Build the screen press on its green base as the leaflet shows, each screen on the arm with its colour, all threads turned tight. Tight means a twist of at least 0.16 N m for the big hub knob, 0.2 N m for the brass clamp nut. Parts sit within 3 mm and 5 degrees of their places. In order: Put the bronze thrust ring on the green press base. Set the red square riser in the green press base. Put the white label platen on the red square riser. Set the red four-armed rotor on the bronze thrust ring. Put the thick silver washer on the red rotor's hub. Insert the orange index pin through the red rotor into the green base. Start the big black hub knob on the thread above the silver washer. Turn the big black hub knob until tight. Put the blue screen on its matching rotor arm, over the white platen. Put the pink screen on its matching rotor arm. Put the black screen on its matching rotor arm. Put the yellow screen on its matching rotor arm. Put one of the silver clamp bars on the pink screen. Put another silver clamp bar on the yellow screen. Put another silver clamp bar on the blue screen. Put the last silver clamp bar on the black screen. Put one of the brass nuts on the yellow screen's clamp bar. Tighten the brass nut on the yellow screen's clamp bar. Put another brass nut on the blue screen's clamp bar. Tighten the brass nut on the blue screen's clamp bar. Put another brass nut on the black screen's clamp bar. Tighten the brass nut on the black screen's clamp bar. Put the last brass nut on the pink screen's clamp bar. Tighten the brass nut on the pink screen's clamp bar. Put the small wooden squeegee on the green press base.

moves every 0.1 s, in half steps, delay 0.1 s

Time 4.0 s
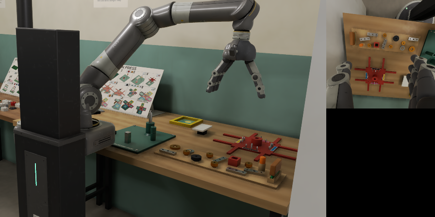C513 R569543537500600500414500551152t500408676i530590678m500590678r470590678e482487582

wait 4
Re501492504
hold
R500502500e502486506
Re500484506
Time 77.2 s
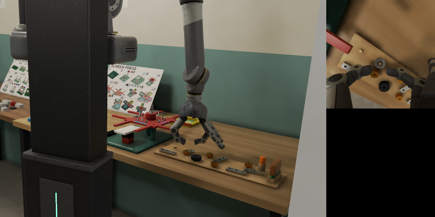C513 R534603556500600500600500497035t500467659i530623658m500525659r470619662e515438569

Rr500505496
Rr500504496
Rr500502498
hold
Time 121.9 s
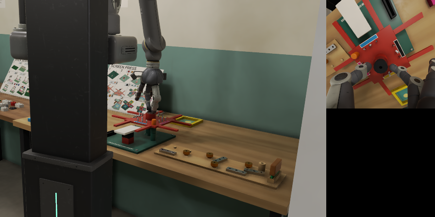C513 R491578607500600500453500588049t500463676i530625657m500535678r470624657e471416582

R499500498500390500500
R499500498500390500500
R499500498500392500500
R499500498500392500500t500505500m500495500
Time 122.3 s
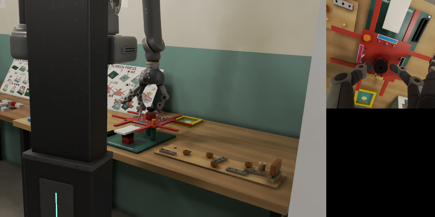C513 R491578607500600500403500522049t500463676i530625657m500535678r470624657e478415579

R501500498500390500500e528500488
R501500498500390500500t500505500m500495500
R500500500500390500500t500505500m500495500
R500500500500416500500t500502500m500499500
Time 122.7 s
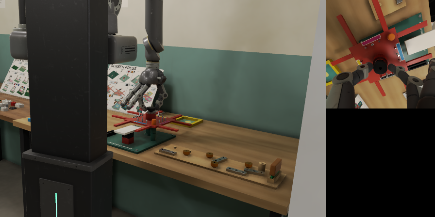C513 R491578607500600500419500441039t500467676i530625657m500530678r470624657e485415576

R502500499500462500500t500505499i500498501m500493498r500498502
Rt500510497i500493506m500485495r500494505
Rt500516495i500493506m500477492r500493506
Rt500516495i500492506m500477492r500492506
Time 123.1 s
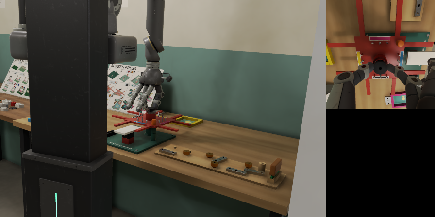C513 R491578607500600500439500421032t500471676i530621660m500526677r470621660e489416574

R498498501500526500500t500516495i500492506m500476492r500492506
R498498501500570500500i500492506r500492506
R498498501500602500500i500492505r500492505e468498513
R499498502500610500500i500492505m500477492r500492505
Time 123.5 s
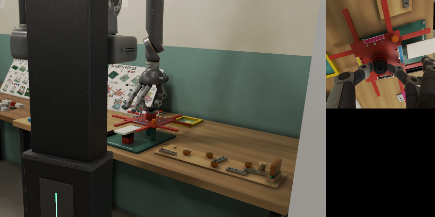C513 R491578607500600500415500447031t500471675i530611668m500525677r470611667e487416575

R501498502500610500500t500515495i500492505m500478492r500492505
R501498504500610500500t500514496i500492505m500479493r500492505
R501498504500612500500i500493504m500479493r500492504e465500514
R503498503500612500500t500513496m500480493r500494503
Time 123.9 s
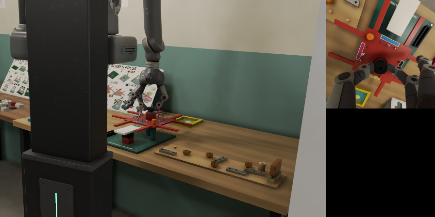C513 R491578607500600500405500530031t500471675i530601674m500526678r470602673e480415578

R503500503500610500500r500496502
R505500503499610498500t500512496i500498501m500481493r500496502
R505498503499610498500m500482494r500497501
R507500502499610498500t500511497
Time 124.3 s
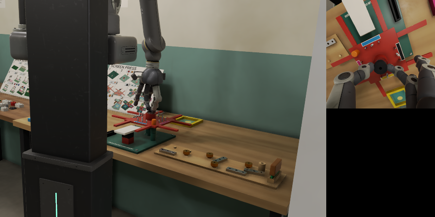C513 R491578607500600500461500592031t500471675i530598675m500526678r470596676e473416581

R506500500500612500500i500499500e459506516
R506498500500612500500
R508500498499610498500
R508500498499610498500i500498501m500484495
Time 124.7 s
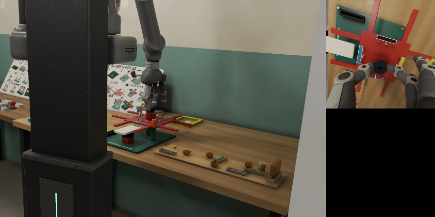C513 R491578608499600500545500589031t500471676i530596676m500526678r470594676e464417584

R507500496499610498500
R507500496500610500500t500511497m500485495
R507500494500610500500e443526519
R505500494499612498500t500510497m500486496e437528518
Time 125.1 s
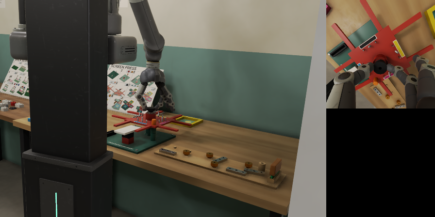C513 R491578608499600501597500524032t500470676i530595677m500525678r470594676e453420588

R502500493498612499500m500487496
R502500493500610500500
R502500493500608500500m500487496
R500500494498608501500t500509497m500488496
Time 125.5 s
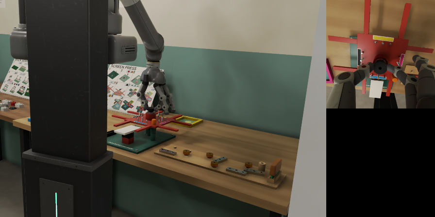C513 R492578608500600501581500442032t500470676i530594677m500525678r470594676e440426591

R500500494498606501500e446534509
R499500496500602500500t500510497
R499500496499600498500t500511497m500487496
R499500496498600501500m500485495
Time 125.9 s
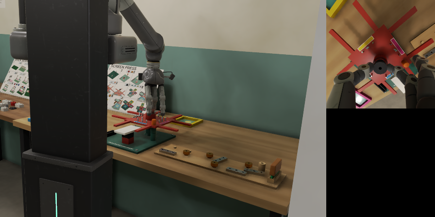C513 R492579607500600500514500401032t500470676i530594677m500526678r470594676e430433593

R498500499500600500500t500512497
R498500499500602500500
R498500499500602500500t500509497m500487496
R498500501500600500500t500504499m500495499
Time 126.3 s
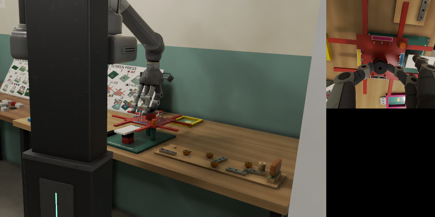C513 R491579607500600500439500420032t500471676i530594677m500526678r470594676e423440594

R499500502500600500500t500499500m500501500e469534501
R499500502500574500500t500498500m500502500
R499500502500532500500t500497500m500502500
R502500499t500496500m500503500
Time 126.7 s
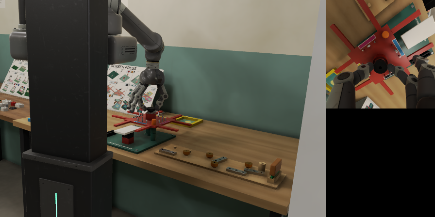C513 R491579607500600500404500471036t500469676i530594677m500528678r470594676e416446594

Rt500493500i500513493m500507500r500513494
Rt500495500i500517491r500520489
Ri500517490r500519489
R499500498500490500500i500515489r500515490
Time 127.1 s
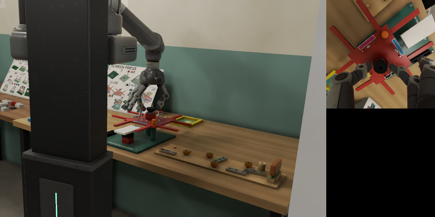C513 R491579607500600500404500471048t500463676i530608670m500534678r470609669e416446594

R501500498500452500500i500512490r500511491
R502500499500416500500i500510492
R500500500500402500500r500505496
R500500500500400500500i500503497
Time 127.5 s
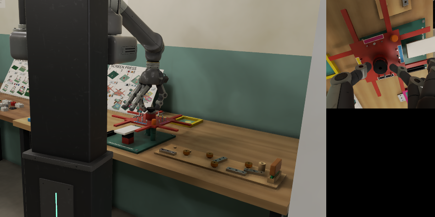C513 R491579607500600500426500433049t500463676i530623659m500535678r470619662e419443594

R499500498500400500500i500501499r500505496e527474499
R502498499500400500500
R502498499500400500500
R502500499500400500500
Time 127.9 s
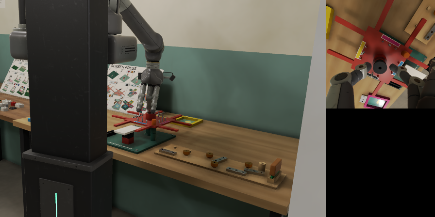C513 R491579607500600500495500400049t500463676i530625657m500535678r470623658e426437593

R502500499500400500500r500502498
R500500500500398500500
R500500500500396500500
R502498501500394500500r500503497
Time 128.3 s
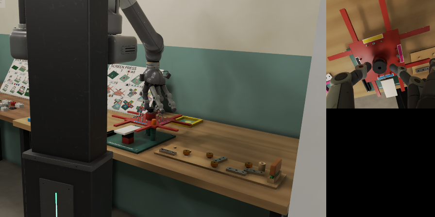C513 R492579607501600500567500426049t500463676i530625657m500535678r470623659e435430592

R502498501500392500500e545474489
R500500500500390500500
R498500501498390501500
R501498502498390501500
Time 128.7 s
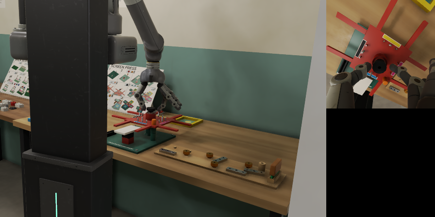C513 R492579607501600500600499502049t500463676i530624657m500535678r470622659e445424590

R501500502501390502500
R500500500501392502500
R499500498500392500500
R498498501500390500500
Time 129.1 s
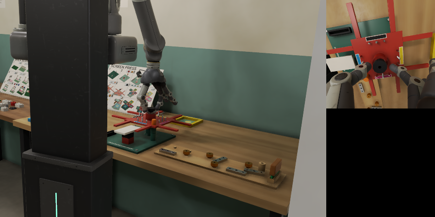C513 R492579607500600500564500577049t500463676i530624657m500535678r470622659e458419586

R498500501500392500500e538492487
R500500500500392500500
R499500498498390501500
R499500498498392501500
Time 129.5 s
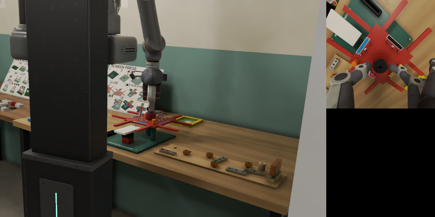C513 R491579607500600500484500599049t500463676i530624657m500535678r470622659e467417583

R500500500500392500500
R498500501500392500500
R498500499500392500500
R499500498500392500500
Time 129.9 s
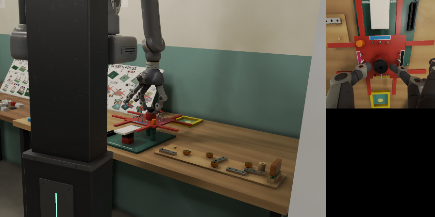C513 R491579607500600500415500553049t500463676i530624657m500535678r470622659e475416580

R499498498500390500500t500506500m500495500r500502498
R499498498500392500500e528500488
R501500498498392501500m500495500
R502502499498390501500t500506500m500495500r500503497
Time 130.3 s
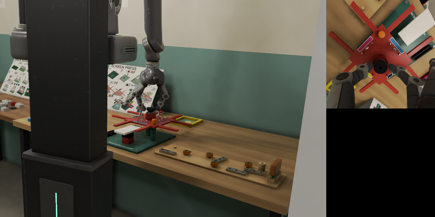C513 R491578607500600500404500471041t500467676i530624657m500531678r470621660e482415577

R502500499501406502500t500502500m500498500e524502489
R500500500501448502500t500506499i500498502m500492498r500502498
Rt500512496i500494505m500482494r500499501
R498500501t500517494i500493506m500475491r500495504
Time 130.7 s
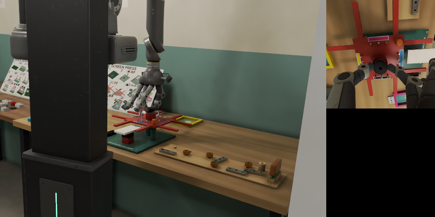C513 R492579607500600500435499424035t500469676i530624658m500528678r470620661e487416575

Ri500492506r500493506
R498498501500516500500t500517494i500492506m500476491r500492506
R496498501500558500500i500492506r500493505
R496498501500596500500i500492505
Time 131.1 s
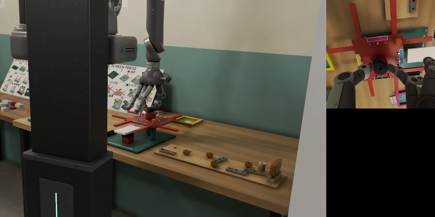C513 R492579607499600499427499432033t500471676i530614665m500527678r470611668e487416575

R497498503499614498500i500492505r500499501
R499498504499616498500t500517495i500492505
R499498504502616499500i500492505
R502498506502616499500i500492504
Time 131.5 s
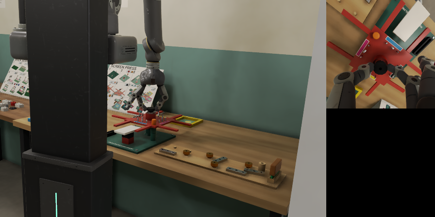C513 R491579607499600499400500510033t500471675i530604672m500527678r470608670e481416578

R504498505500614500500
R504498505499616498500i500495502
R506498505499616498500
R506498505501614498500e457504517
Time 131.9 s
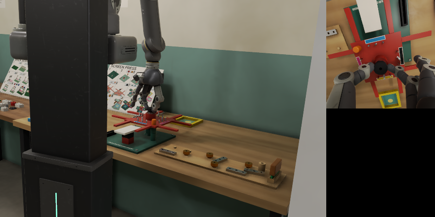C513 R490579607499600500444500583033t500471676i530597675m500527678r470608670e474416581

R507498504501616498500
R509498502500616500500
R511498501500616500500
R510498499499616498500e443514519
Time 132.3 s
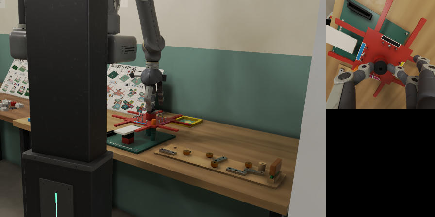C513 R490579608499600500528500596033t500471676i530596676m500527678r470608670e466417584

R510498497499616498500e437518520
R509500495499614498500
R509500495499614498500
R508498493499616498500
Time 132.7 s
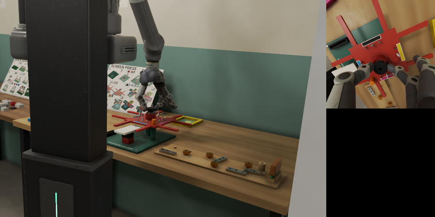C513 R491579608500600500592500540033t500471676i530596676m500527677r470608670e453421588

R506498492499616498500
R506500492500614500500
R504498491500612500500
R502498491500604500500e446530509
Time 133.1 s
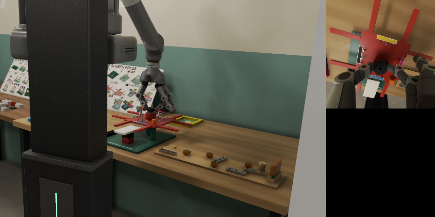C513 R492579608500600500589500455033t500470676i530596676m500526677r470608670e442426591

R500500492499578498500e460528507
R500498494498550499500e474514503
R500498494498538501500
R498498494500538500500
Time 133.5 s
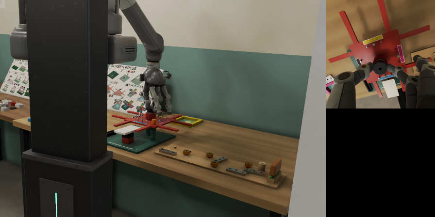C513 R492579608500600500554500416033t500470676i530596676m500526677r470608670e434431592

R498498494500538500500
R498498494500538500500
R498498494500538500500
R499498496500536500500
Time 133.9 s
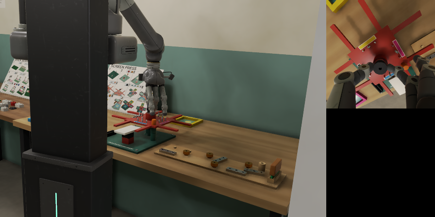C513 R492579607500600500529500404033t500470676i530596676m500526677r470608670e431433593

R497498497500528500500
R497498497500520500500
R499498496498516501500
R497498497498514501500
